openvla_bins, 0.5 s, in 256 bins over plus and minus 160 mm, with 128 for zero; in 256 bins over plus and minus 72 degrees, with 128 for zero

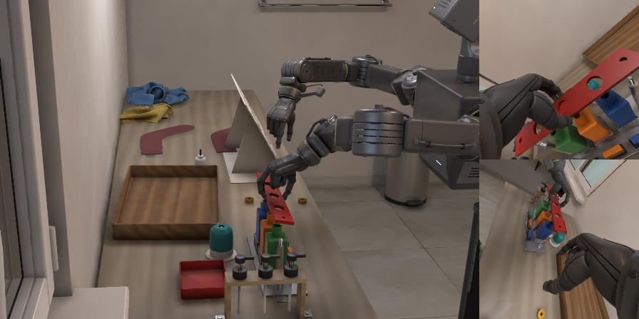R 122 -51 1869, -2 94 35, -48 30 -83, 39, tips 12 4 105, 13 74 106, 5 36 62, -8 34 56, -18 33 50. L 83 82 1620, -22 92 32, 97 17 19, 38, tips 12 -13 105, 19 -63 105, 5 -64 105, -8 -34 48, -18 -34 43. Base. Camera 835, 2 -94 -35

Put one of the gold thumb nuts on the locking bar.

126 128 130 128 128 128 125 128 128 128 128 128 128 128 128 128 128 128 128 128 128 128 126 128 130 128 128 128 73 128 128 128 128 128 128 128 128 128 128 128 128 128 128 128 127 129 128
